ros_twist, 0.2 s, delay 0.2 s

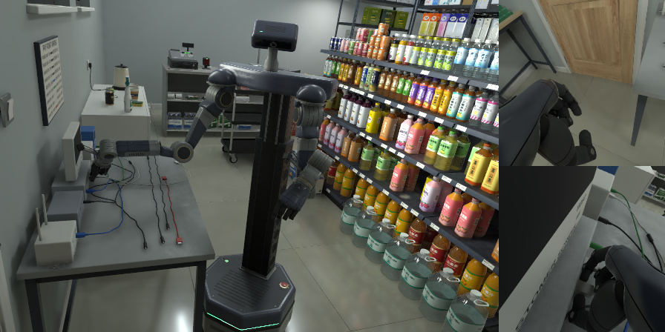R 460 -616 31, 22 -26 -94, -72 -70 2, 9, tips 18 30 106, 21 64 109, 7 46 62, -10 44 56, -22 42 51. L 444 267 153, 1 -34 -94, -100 -1 0, 12, tips 18 -28 107, 17 -67 108, 6 -43 74, -10 -40 66, -21 -39 60. Base. Camera 1456 631 752, -84 -40 -37, -47 88 10

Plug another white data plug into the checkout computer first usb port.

right_twist: {linear: {x: -0.007, y: 0.006, z: 0.019}, angular: {x: 0.00, y: 0.00, z: 0.00}}
right_gripper: {position: 0.013}
right_thumb: {thumb_x: 0.000, thumb_y: 0.000, thumb_z: 0.000}
right_index: {index_x: 0.000, index_y: 0.000, index_z: 0.000}
right_middle: {middle_x: 0.000, middle_y: 0.000, middle_z: 0.000}
right_ring: {ring_x: 0.000, ring_y: 0.000, ring_z: 0.000}
right_little: {little_x: 0.000, little_y: 0.000, little_z: 0.000}
left_twist: {linear: {x: 0.000, y: 0.000, z: 0.000}, angular: {x: 0.00, y: 0.00, z: 0.00}}
left_gripper: {position: 0.012}
left_thumb: {thumb_x: 0.000, thumb_y: 0.000, thumb_z: 0.000}
left_index: {index_x: 0.000, index_y: 0.000, index_z: 0.000}
left_middle: {middle_x: 0.000, middle_y: 0.000, middle_z: 0.000}
left_ring: {ring_x: 0.000, ring_y: 0.000, ring_z: 0.000}
left_little: {little_x: 0.000, little_y: 0.000, little_z: 0.000}
cmd_vel: {linear: {x: 0.000, y: 0.000}, angular: {z: 0.00}}
